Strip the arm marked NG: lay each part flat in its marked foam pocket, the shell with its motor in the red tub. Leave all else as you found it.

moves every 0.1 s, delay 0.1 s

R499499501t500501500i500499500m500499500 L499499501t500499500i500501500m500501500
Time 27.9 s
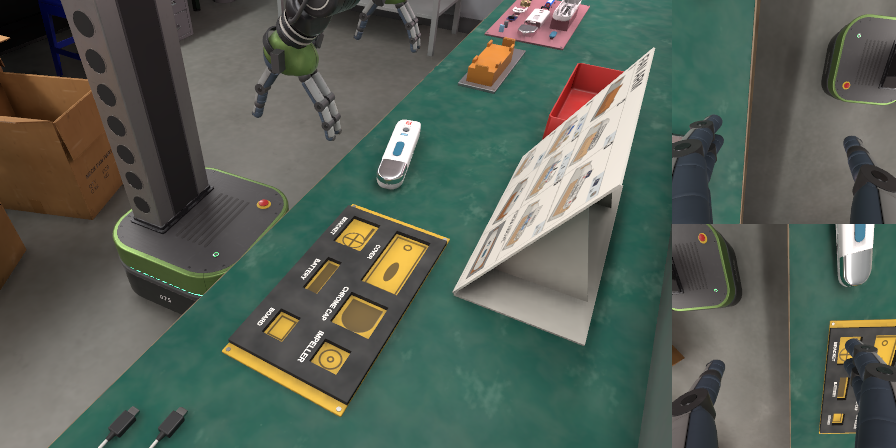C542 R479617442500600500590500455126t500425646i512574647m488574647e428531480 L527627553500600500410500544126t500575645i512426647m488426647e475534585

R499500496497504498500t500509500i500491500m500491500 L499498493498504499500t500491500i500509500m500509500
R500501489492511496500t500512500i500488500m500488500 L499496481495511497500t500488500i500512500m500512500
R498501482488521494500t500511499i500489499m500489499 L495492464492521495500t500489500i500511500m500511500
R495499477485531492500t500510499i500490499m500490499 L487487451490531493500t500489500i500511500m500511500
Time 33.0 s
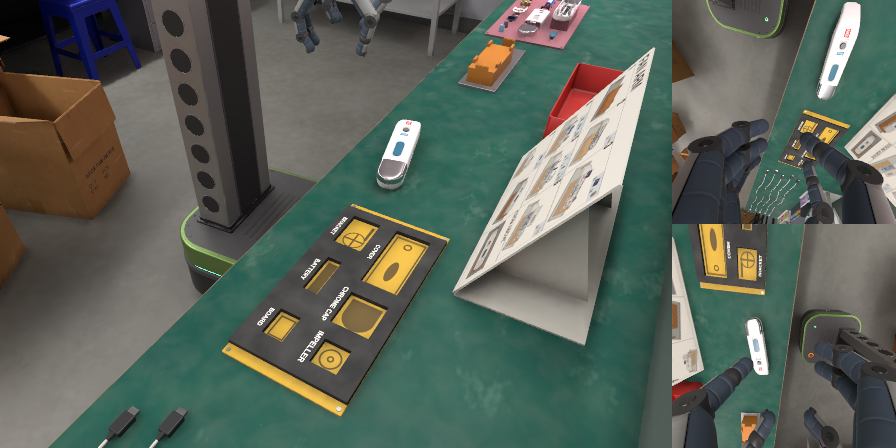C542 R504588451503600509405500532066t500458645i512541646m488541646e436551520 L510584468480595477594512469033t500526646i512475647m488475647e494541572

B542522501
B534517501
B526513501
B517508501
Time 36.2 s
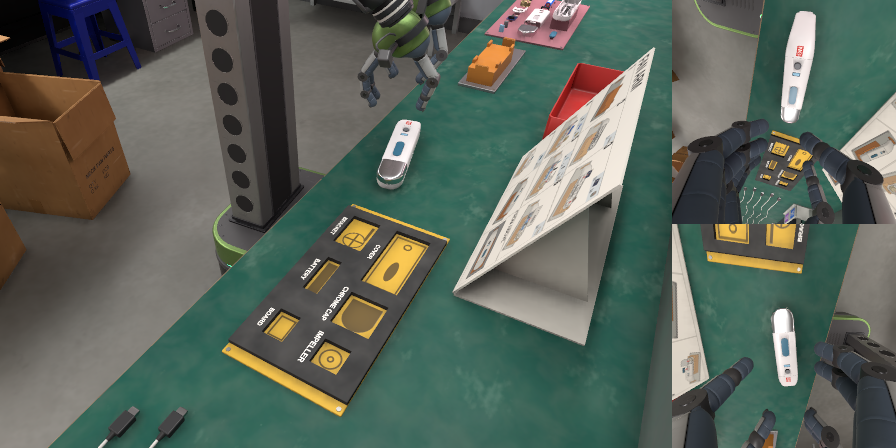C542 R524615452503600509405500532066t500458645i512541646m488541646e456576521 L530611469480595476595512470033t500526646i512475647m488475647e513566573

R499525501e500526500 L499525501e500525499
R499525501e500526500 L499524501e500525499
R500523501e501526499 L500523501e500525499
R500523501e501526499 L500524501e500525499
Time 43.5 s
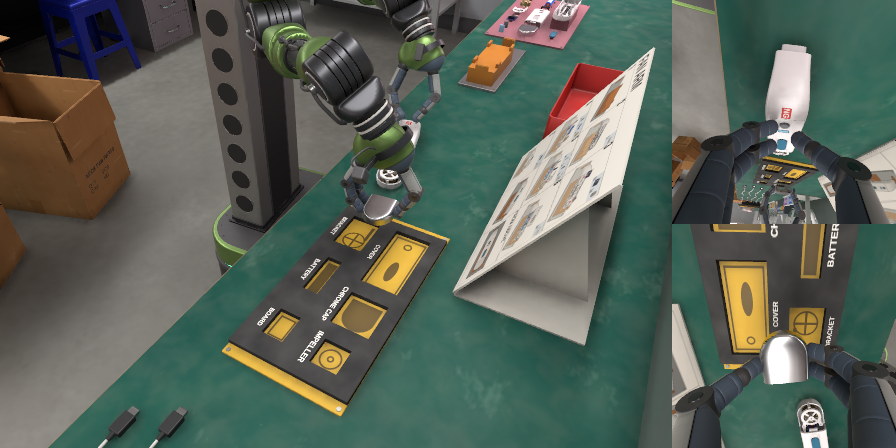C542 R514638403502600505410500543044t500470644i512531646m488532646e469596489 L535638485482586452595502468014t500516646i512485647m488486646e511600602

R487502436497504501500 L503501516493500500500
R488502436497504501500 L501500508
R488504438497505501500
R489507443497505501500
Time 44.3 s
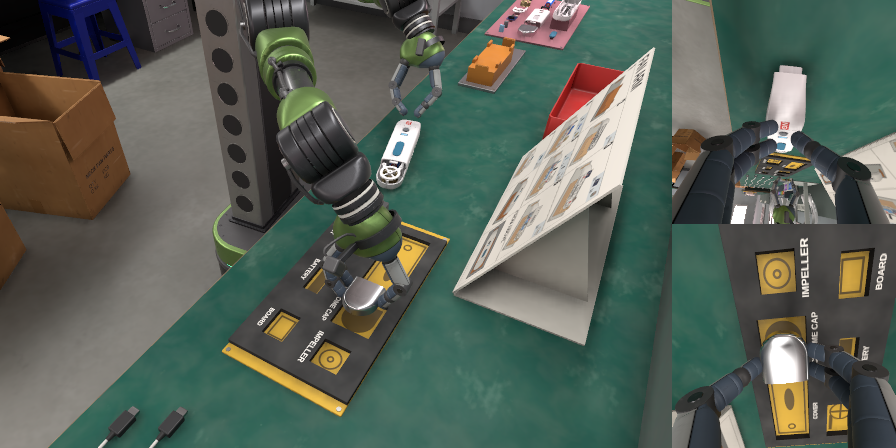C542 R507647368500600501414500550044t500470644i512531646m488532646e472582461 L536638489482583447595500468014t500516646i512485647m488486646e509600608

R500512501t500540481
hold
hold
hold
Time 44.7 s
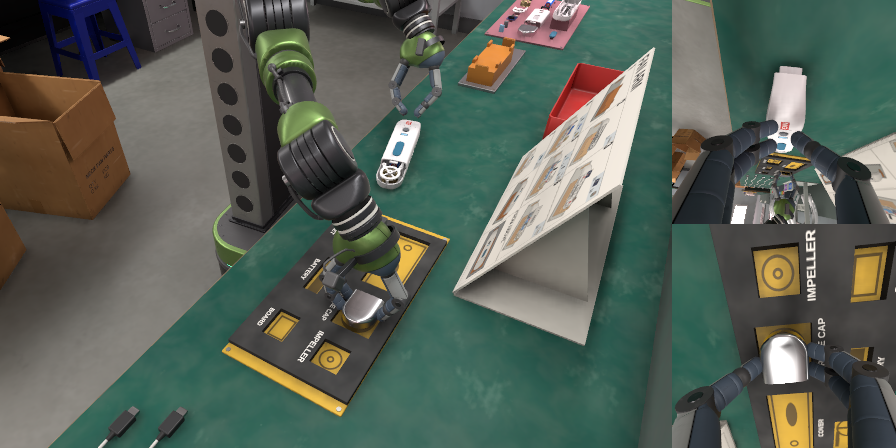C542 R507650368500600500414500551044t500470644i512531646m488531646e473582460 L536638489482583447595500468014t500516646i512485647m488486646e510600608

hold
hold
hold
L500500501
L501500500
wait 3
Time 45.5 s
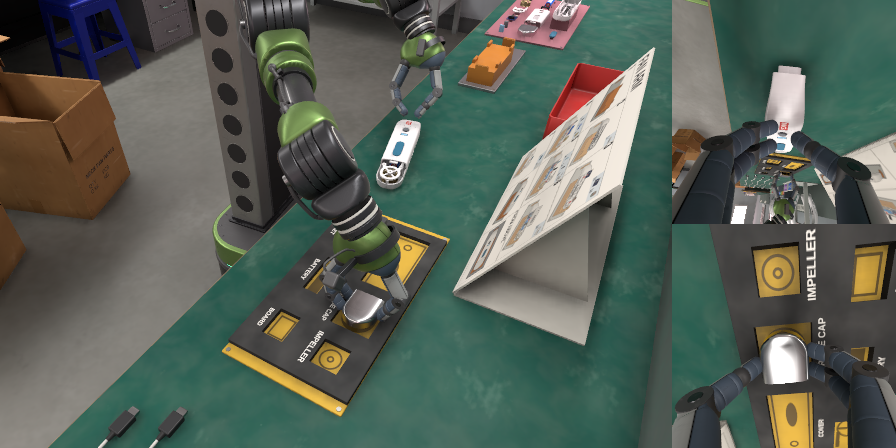C542 R507650368500600500414500551045t500470644i512531646m488532646e473582461 L536638488482583447595500468014t500516646i512485647m488486646e510600608

Rt500532488i500472491m500471491
Rt500511497i500490498m500490498
Rt500499500i500501500m500501500
Rt500498500i500502500m500502500
R499499501t500498500i500503500m500503500
Rm500503500
Ri500502500
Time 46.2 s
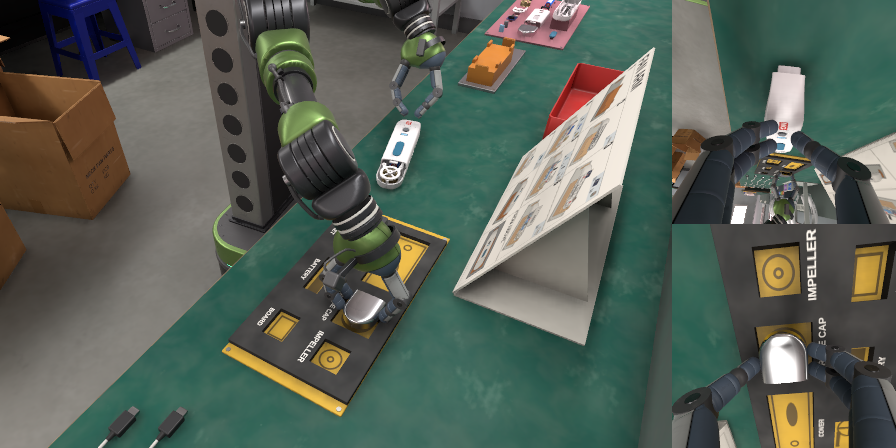C542 R507650368500600500414500551050t500466644i512533646m488533646e473582460 L536638488482583447595500468014t500516646i512485647m488486646e510600608

Ri500503500m500503500
Rm500504500
hold
Ri500504501m500504501
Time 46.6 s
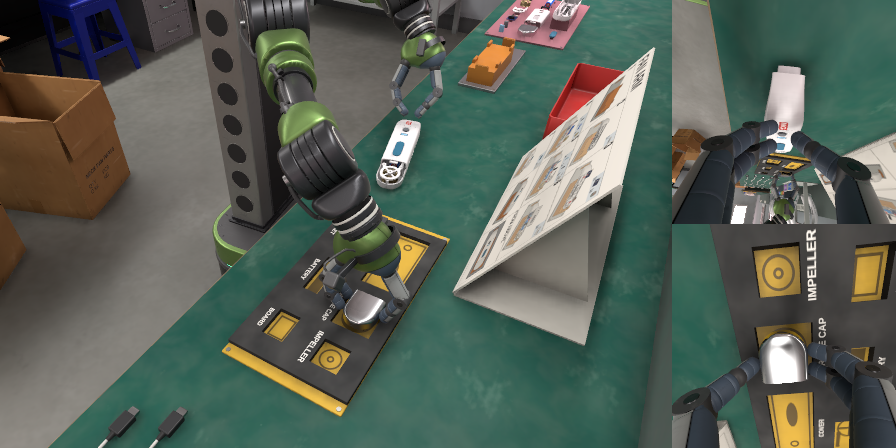C542 R507650368500600500414500551051t500466644i512533646m488533646e473582460 L536638489482583447595500468014t500516646i512485647m488486646e510600608

Rm500505501
hold
Rm500505501
R499497502t500497500i500508500m500508501 Lt500504500i500496500m500495500
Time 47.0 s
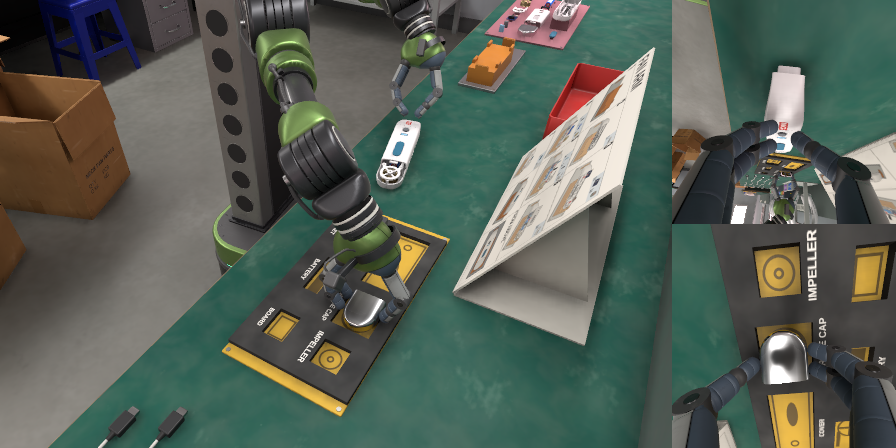C542 R507650368500600500414500551051t500466644i512534646m488534646e473582460 L536638489482583447595500468014t500516646i512485647m488486646e510600608

R499487503t500494501i500512500m500512501 Lt500513500i500487500m500487500
R500476506t500493501i500510500m500512500 Lt500520500i500479500m500479500
R504470520500499500500t500495501i500502500m500503500 Lt500525500i500475500m500475500
R508471536501498499500i500498500m500498500 Lt500522500i500478500m500478500
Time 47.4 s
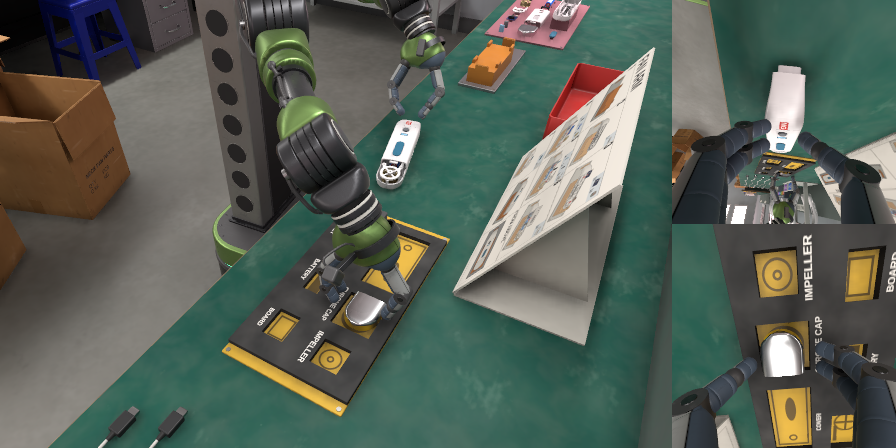C542 R507645369500600500414500551068t500460645i512544646m488545647e472584463 L536638488482583447595500468044t500531646i512470647m488470647e510600608

R511480551502497499500m500496500
R512489559502496499500
R513496563502496500500 Lm500497500
R513498564502496499500
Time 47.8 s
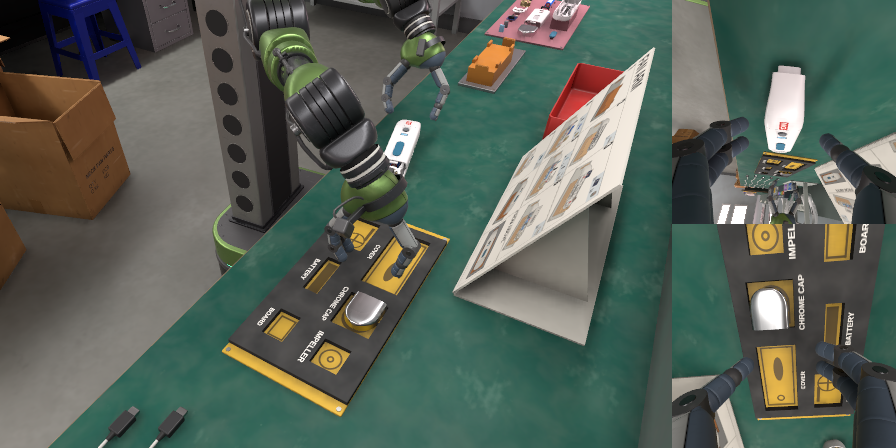C542 R511639386501600501412500547066t500458645i512542646m488542647e471593479 L536638489482583447595500468079t500549646i512453647m488453647e510600608

R513499564502496499500
R513499564502496499500
R513498564502497499500
R513498564502497499500
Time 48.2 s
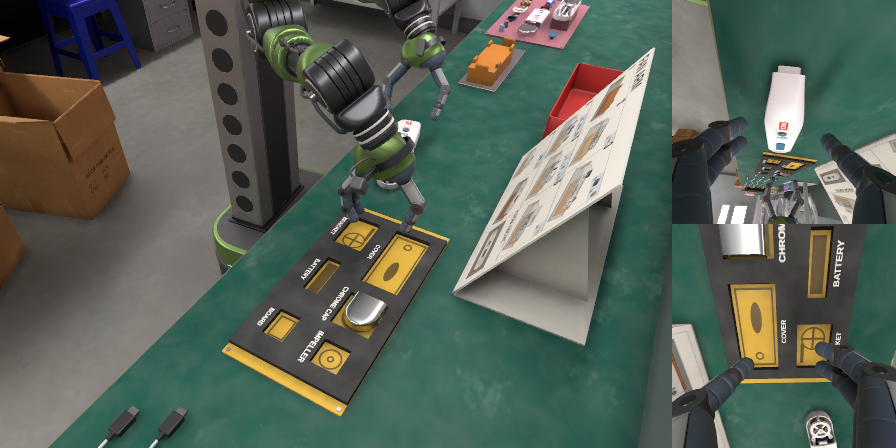C542 R516638408502600503410500543066t500458645i512542646m488542647e468598496 L536638489482583447595500468080t500549646i512453647m488452647e510600608

R513498564502496499500
R513499564502496500500
R513498563503496499500
R513498563503496499500
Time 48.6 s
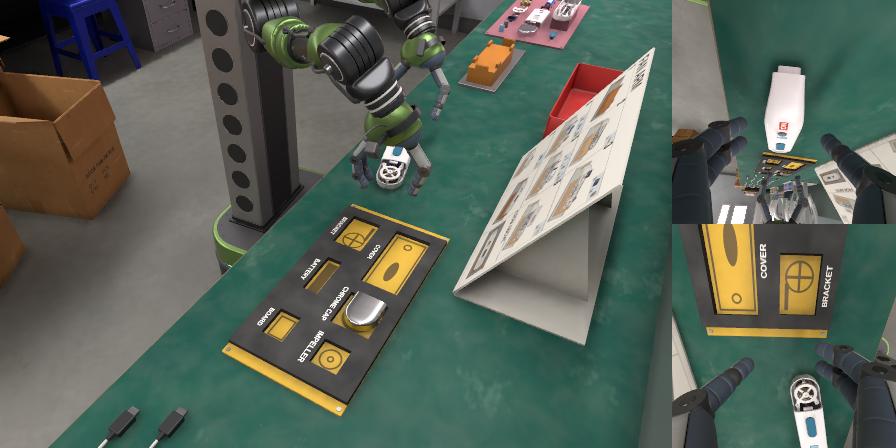C542 R521638430502600505408500539066t500458645i512542646m488542647e463601511 L536638489482583447595500468080t500549646i512453647m488452647e510600608

R512498563502496499500
R512499563502496499500
R512499561502497499500
R512499557502497499500
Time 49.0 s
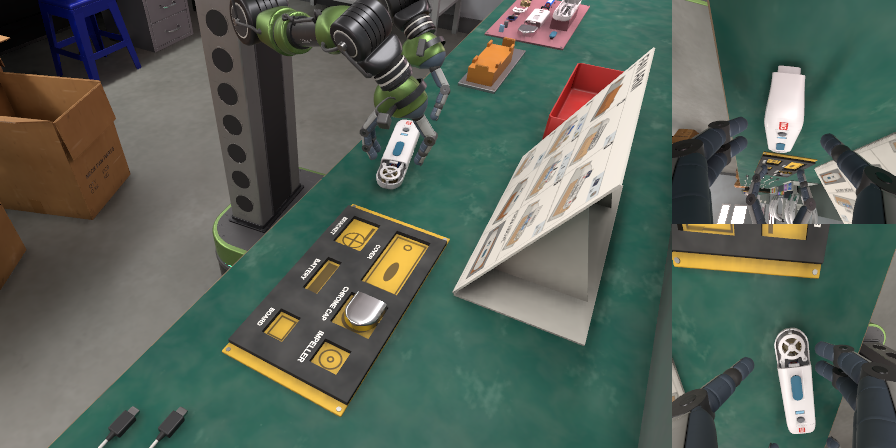C542 R526638452503600507406500535066t500458645i512542646m488542647e455600522 L536638489482583447595500468080t500549646i512453647m488452647e510600607

R510499548
R507499538501498499500
R504499523
R501499511501499500500
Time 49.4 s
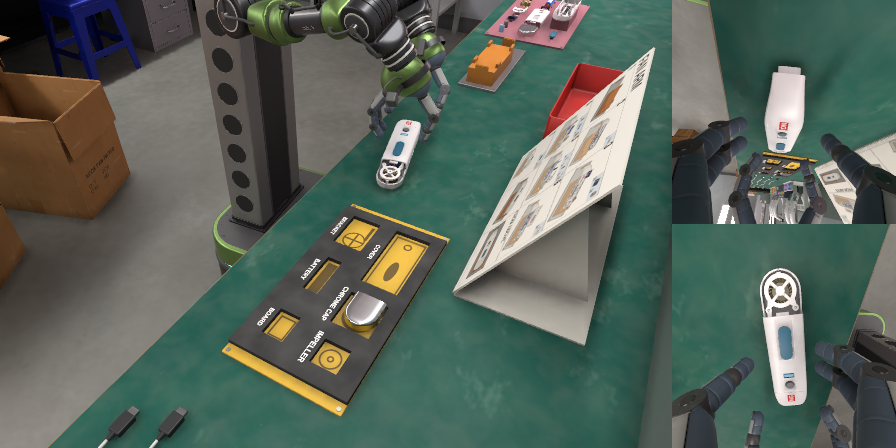C542 R530638468503600508405500532066t500458645i512542646m488542647e448599526 L536638489482583447595500468080t500549646i512453647m488452647e510600607

R500499503 L499499501
hold
hold
hold
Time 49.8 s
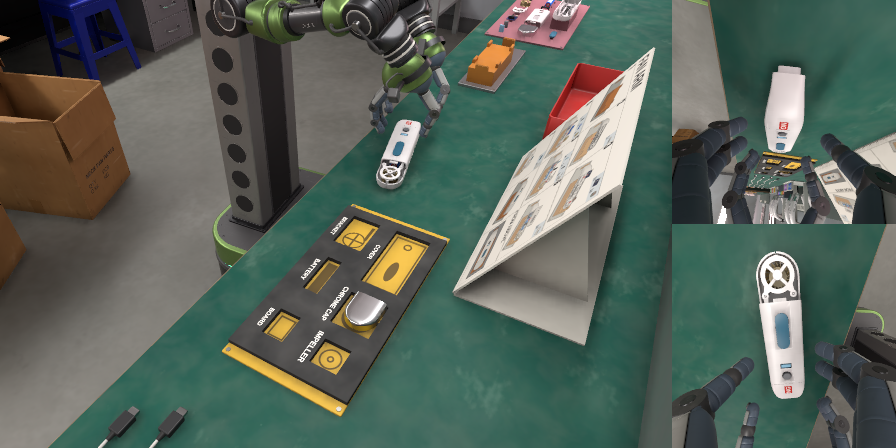C542 R530637470503600509405500532066t500458645i512542646m488542647e448599526 L536638489482583447595500468080t500549646i512453647m488452647e510600608

R499506502 L499510502t500497500i500504500m500504500
R499514503500500499500 L499520502499500499500t500489500i500512500m500512500
R500519503 L499525502t500489500m500512500
R500519503 L499521501t500489500i500512500m500512500
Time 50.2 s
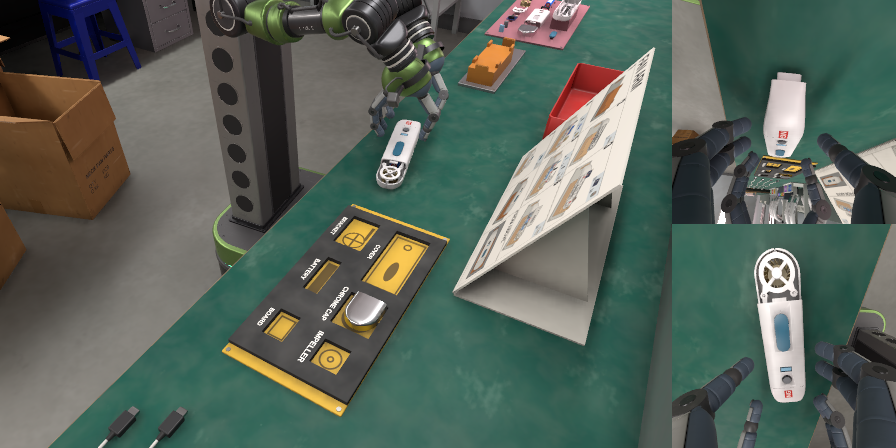C542 R530641470503600509405500532066t500458645i512542646m488542647e447599527 L536644489482582446595500468063t500541646i512461647m488461647e509600608

R500515503 L499513501t500488500i500512500m500512500
R499511502 Lt500488500i500512500m500512500
Lt500495499i500504499m500504499
R499502501 Lt500481494i500513496m500515496
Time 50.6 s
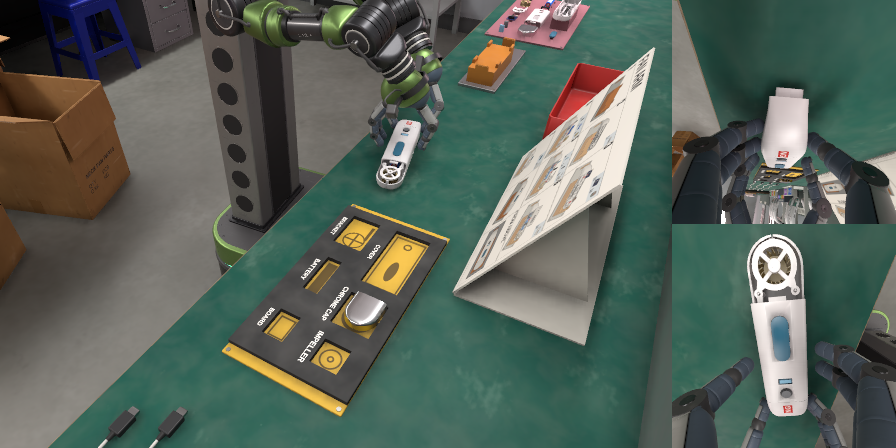C542 R530646471503600509405500532066t500458645i512542646m488542647e446599527 L536647489482582446595499468044t500532646i512472647m488470647e509600609

Lt500464483i500526490m500528489
Lt500456475i500534485m500537484
R500499501 Lt500458476
Lt500457477i500537484m500541483
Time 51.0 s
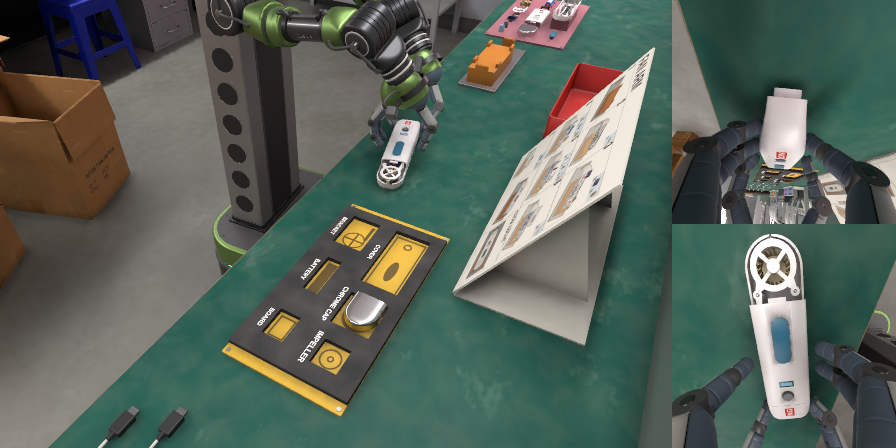C542 R530646471503600509405500532066t500458645i512542646m488542647e446599527 L536647489482582446595500468040t500528644i512472646m488469646e509600609

L500499501500500500500t500458477i500538484
Rt500509500i500492500m500492500 L500501501
Rt500512500i500488500m500488500 L500505501
R499499501t500511500i500488500m500488500 L500508501
Rt500505499i500495499m500495499 L500510502
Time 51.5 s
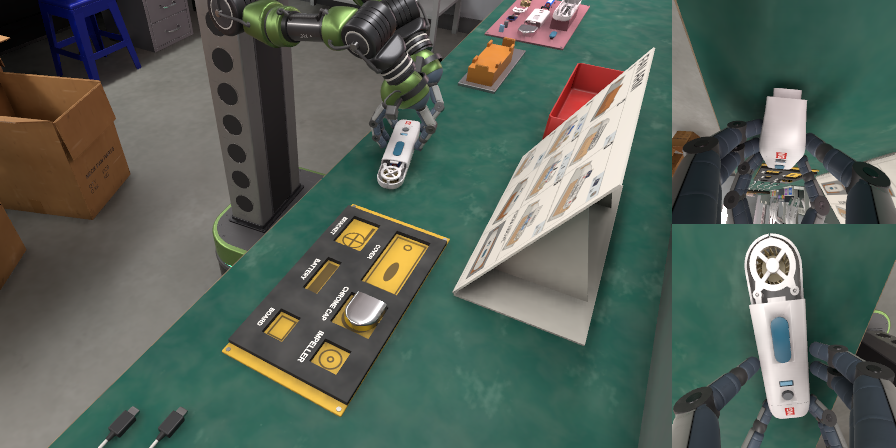C542 R530646471504600509405501532049t500467646i512533647m488533647e446599527 L536647489482582446595500468040t500528644i512472646m488470646e509600609

Rt500521494i500486497m500485496 L500511502
Rt500538483i500473491m500472490
Rt500546475i500465486m500465486 Lt500457476i500537484m500540484
Rt500544477i500466487m500466487
R499498501t500544477i500464486m500464486
R499497500t500543478
